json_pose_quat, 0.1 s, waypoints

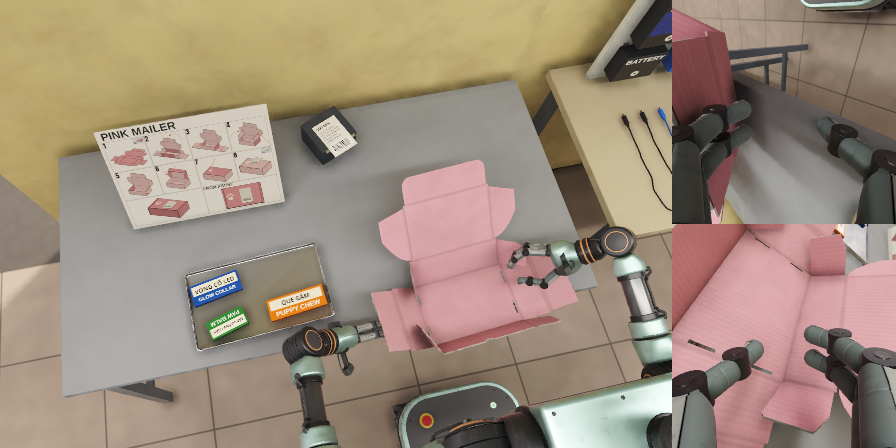R 434 -91 905, 6 78 -62, 80 34 50, 34, tips 0 -26 145, 12 25 146, -12 25 146. L 372 304 839, 11 -69 -72, 1 72 -69, 56, tips 0 37 145, 12 -36 147, -12 -36 147. Base. Camera 145 444 2185, 37 -9 -93, -21 -98 1
{"right": {"position": [0.434, -0.091, 0.905], "rotation": [0.168, -0.413, -0.801, -0.400], "gripper": 0.034, "thumb": [0.000, -0.026, 0.145], "index": [0.012, 0.025, 0.146], "middle": [-0.012, 0.025, 0.146]}, "left": {"position": [0.372, 0.304, 0.839], "rotation": [0.054, -0.014, 0.926, -0.372], "gripper": 0.056, "thumb": [0.000, 0.037, 0.145], "index": [0.012, -0.036, 0.147], "middle": [-0.012, -0.036, 0.147]}, "base": [0.000, 0.000, 0.000]}

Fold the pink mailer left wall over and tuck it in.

{"right": {"position": [0.442, -0.101, 0.907], "rotation": [0.153, -0.340, -0.840, -0.394], "thumb": [0.000, -0.027, 0.145]}, "left": {"index": [0.012, -0.035, 0.147]}}
